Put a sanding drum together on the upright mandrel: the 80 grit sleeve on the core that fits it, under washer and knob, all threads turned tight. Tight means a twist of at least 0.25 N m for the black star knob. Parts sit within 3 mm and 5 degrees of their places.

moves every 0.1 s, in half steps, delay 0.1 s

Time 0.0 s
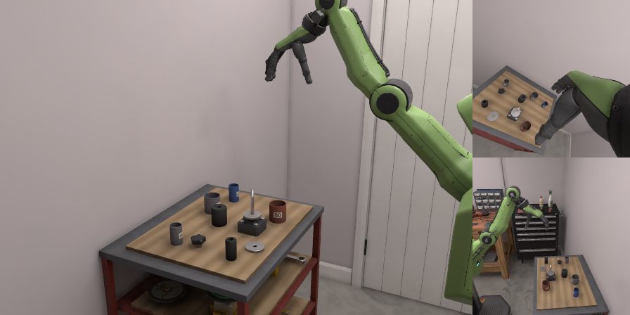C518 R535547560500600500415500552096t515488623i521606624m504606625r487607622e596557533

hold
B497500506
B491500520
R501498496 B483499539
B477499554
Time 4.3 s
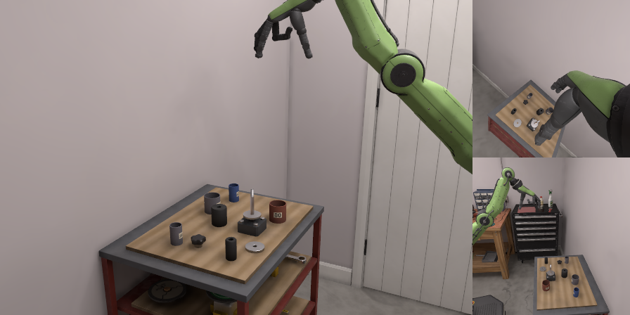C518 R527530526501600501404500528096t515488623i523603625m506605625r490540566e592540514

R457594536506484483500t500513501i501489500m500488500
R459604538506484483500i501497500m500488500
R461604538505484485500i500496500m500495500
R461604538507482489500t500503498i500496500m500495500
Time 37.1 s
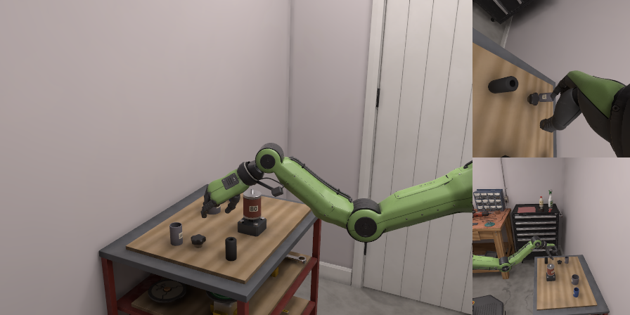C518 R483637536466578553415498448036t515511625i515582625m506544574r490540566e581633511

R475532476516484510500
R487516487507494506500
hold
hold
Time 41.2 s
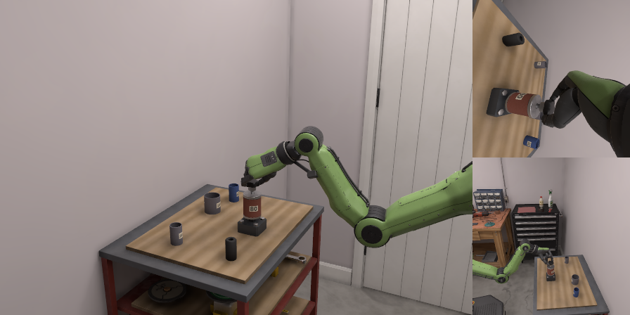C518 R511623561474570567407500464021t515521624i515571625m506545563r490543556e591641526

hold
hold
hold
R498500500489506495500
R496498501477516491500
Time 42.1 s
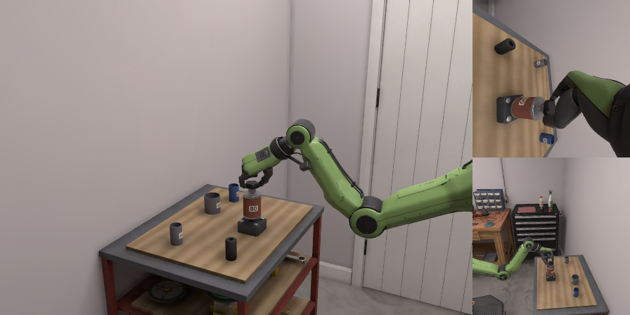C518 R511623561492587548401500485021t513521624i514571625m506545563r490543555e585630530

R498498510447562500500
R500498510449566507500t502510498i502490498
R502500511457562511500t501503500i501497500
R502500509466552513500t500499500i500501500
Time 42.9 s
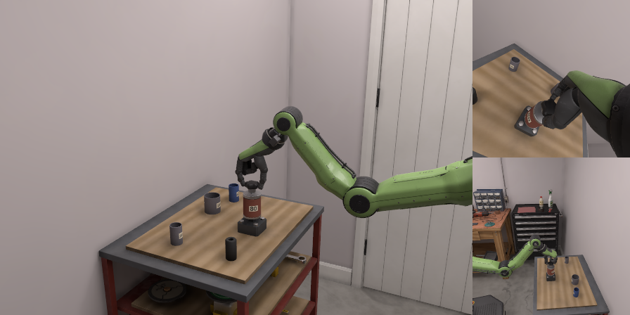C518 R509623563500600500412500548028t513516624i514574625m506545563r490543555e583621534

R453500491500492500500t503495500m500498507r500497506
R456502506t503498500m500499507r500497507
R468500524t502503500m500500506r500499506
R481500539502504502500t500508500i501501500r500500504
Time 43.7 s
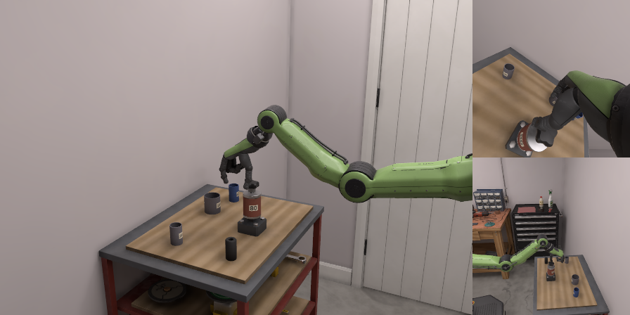C518 R501623568499600499413500549033t535515623i515582625m506543574r490540565e581613536

R543504510t479495502
R535508483500498498500t478484503
R516508456500492498500t480477502
R493508441500486498500t487478500
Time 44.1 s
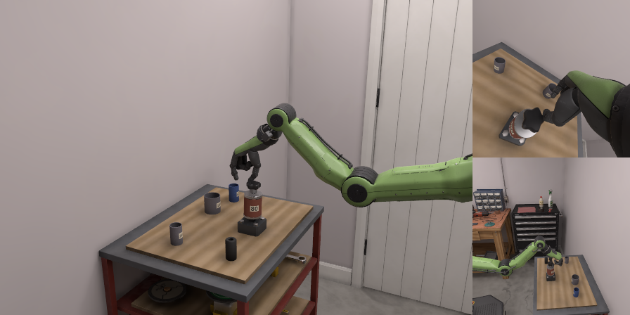C518 R509623570500600499415500552028t512520624i515582625m506543574r490540566e584619536

R474500453502486500500t496489499
R466502470500488500500t504496500
R464500488500492500500t508501501
R462500504t511506502
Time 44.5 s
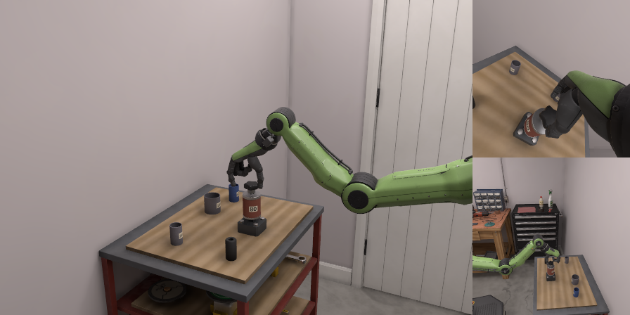C518 R504623562500600500410501544047t503501623i515582625m506543574r490540566e581617532

R470500524t510510501
R483502541500506502500t505515501
R503502550500510502500t501517500
R522502548500512500500t495516500
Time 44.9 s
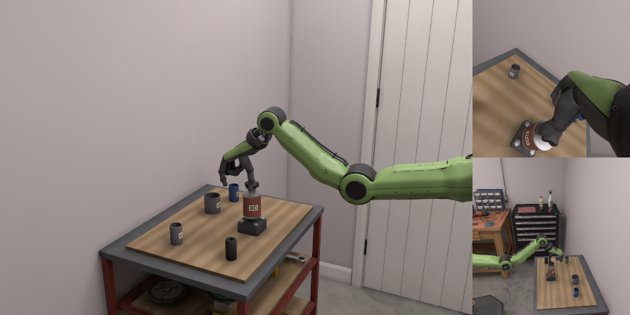C518 R499623565500600499411500546044t525504624i515582625m506543574r490540566e580612534

R535502536502510500500t489511500
R543504526502508498500t484502501
R541506501500502498500t481493501
R530508474500498498500t483483502
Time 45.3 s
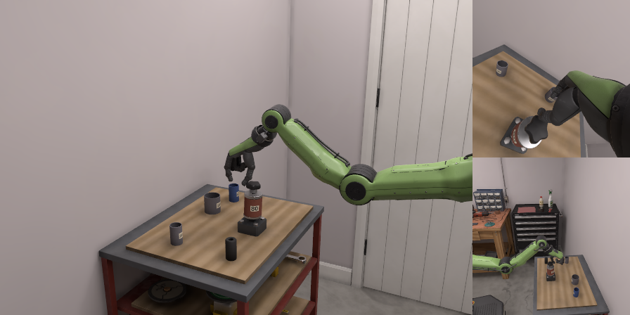C518 R507623572500600500415500552017t517531622i515582625m506543574r490540566e583617538

R509506453500492498500t488479501
R489500450500488500500t494485500
R472500459500486500500t501489500
R464500469500488500500t506495501
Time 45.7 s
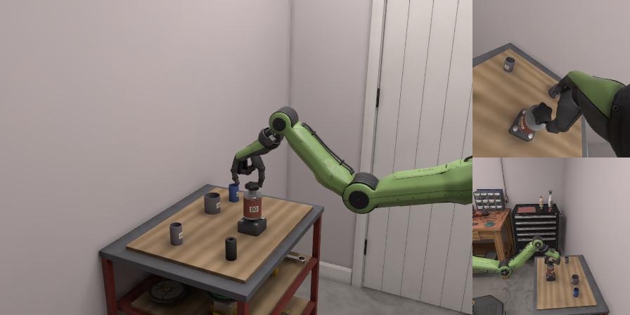C518 R507624564500600500412500547041t501507622i515582625m506543574r490540566e582620533

R462498487t509500502
R465500511t511505502
R474502533500504502500t509510501
R490500547502506502500t505515501
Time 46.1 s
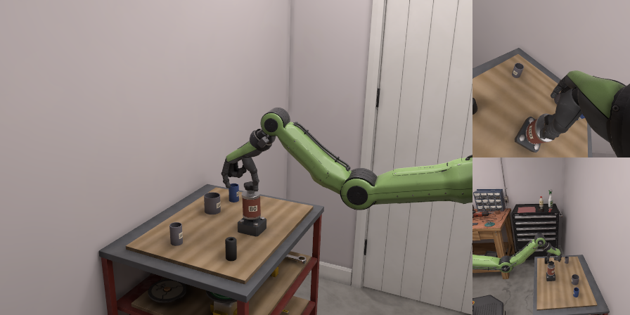C518 R500624562501600500410501543051t516497624i515582625m506543574r490540566e580613533

R509500549502510500500t501516500
R524500546500510500500t492515500
R537502537500510500500t488510500
R544504524500508500500
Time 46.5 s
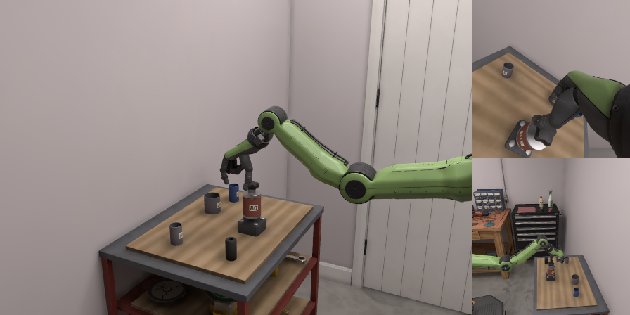C518 R501624569500600500413500550028t535520622i515582625m506543574r490540566e582614536

R541506501500502498500t476492502
R527508471500494498500t480481503
R503508449500490498500t485475502
R483500449500486500500t493484499
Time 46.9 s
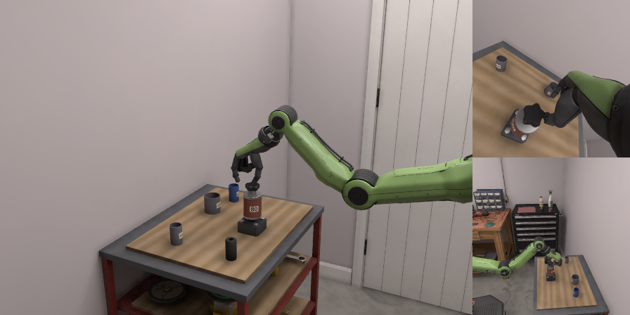C518 R508624567500600500413500550033t506515623i515582625m506543574r490540566e584621536

R470500460500486500500t501489500
R463498475500490500500
R462498494500494500500t509501501
R466498515t511506501
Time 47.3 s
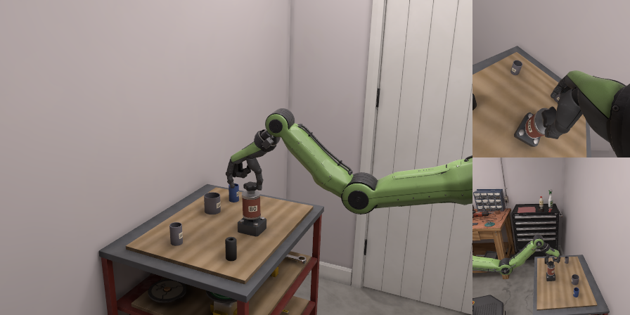C518 R503624561501600500410501543048t504500623i515582625m506543574r490540566e581617532

R478500536500504502500t508511501
R493500550500508502500t502513501
R513500550500510500500t498514500
R528502547502512500500t490513500
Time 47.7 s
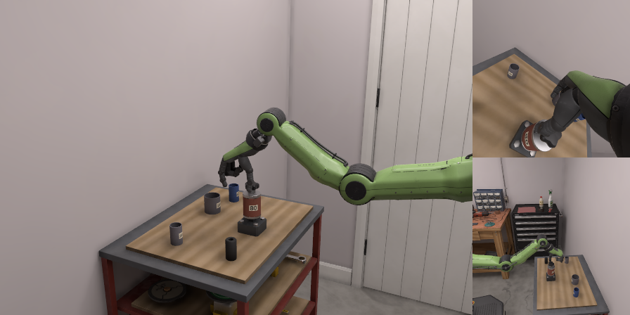C518 R499624566500600499411500546043t528505624i515582625m506543574r490540566e581612535

R537504535502510500500t487509500
R543504520500506498500t479502501
R540506497t476491502
R529508472500496498500t480479503
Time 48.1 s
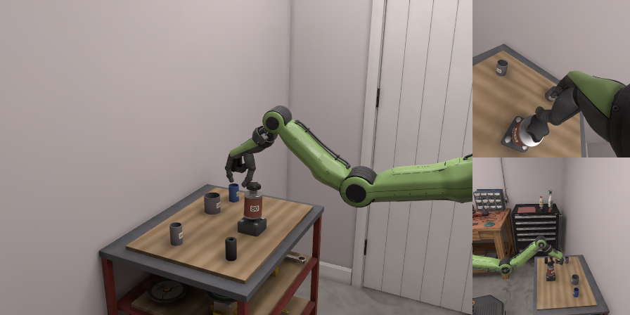C518 R507623571499600499415500553013t519535620i515582625m506543574r490540566e584618538

R526508459t487472503
R525504463504492499500t498488502i500496500
R513502470516470493500t504505501
R498504471532444487500t506514500i500493500m500500498r500500498
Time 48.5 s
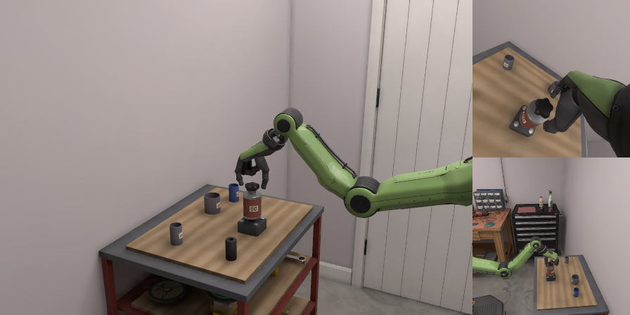C518 R512625565500600502412499548035t509511624i515580625m506543574r490540566e585625535

R495506476546430486500t505503500i500498500m500500501r500500501
R498506483554428489500t502503500i500495500m500500501r499500500
R504506491558432499500t501496500i500501500r500500501
R506506491560438505500
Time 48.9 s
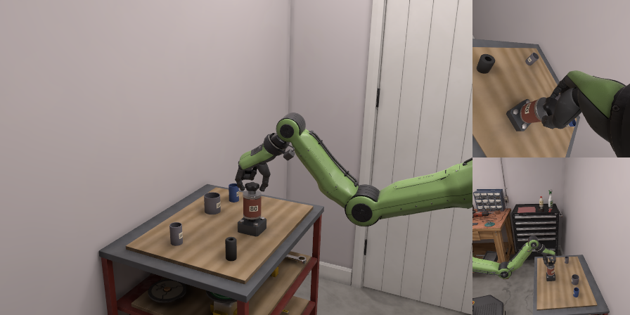C518 R511625561499593537400499499025t515520624i515575625m506543574r490540566e586631530

R508506492557450509500
R508504494549464511500
R505504497529480509500
hold
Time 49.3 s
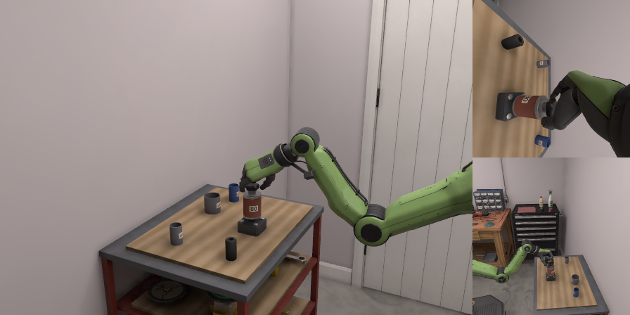C518 R512626561476572565406500466028t515517624i515577625m506543574r490540566e592643526

hold
hold
Rt500504500i500497500
Rt500505500i500496500
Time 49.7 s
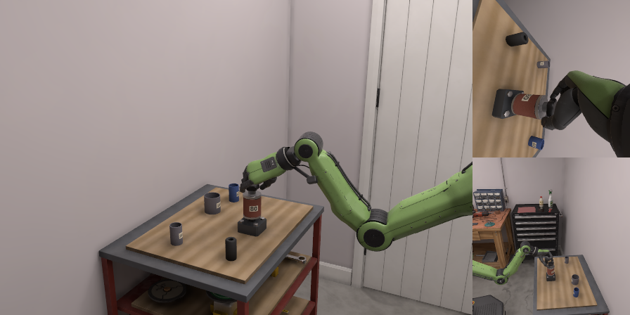C518 R512626561475571566406500465027t515517624i515576625m506543574r490540566e592643526

Ri500496500
R498498502492504498500t500504500i500501500
R494496507465526490500
R492492510436552486500t500498500i499500500
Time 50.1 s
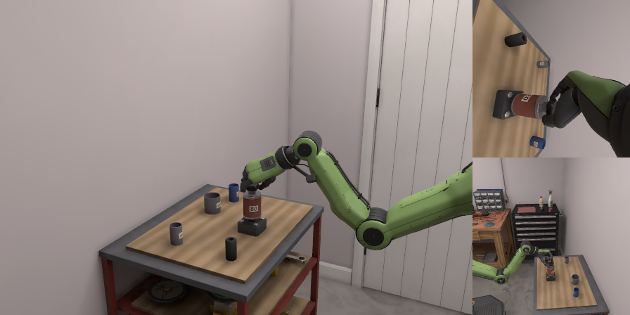C518 R512626561482578560404499472022t515522624i515576625m506543574r490540566e590639528

R493492511424572491500t501506499i501491499m500500499r500500499
R496494509426580500500t501514497i502483497m500500497r500500497
R500496510434586512500t502520495i503479495m500500497
R502498511440590521500t502520495m500500497r500500497
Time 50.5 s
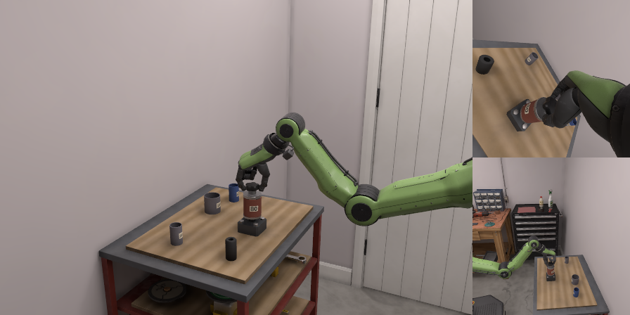C518 R511626562502600508407499538020t514523624i516572625m506543571r490540563e584626533

R506498510444590531500t503521495i502480495m500500497r500500497
R508500508448588540500t502516497i501485497r500500498
R511502505454584551500t501505499i500495499m500500501r500500501
R512504503462570553500t500499500i500501500m500500502r500500502
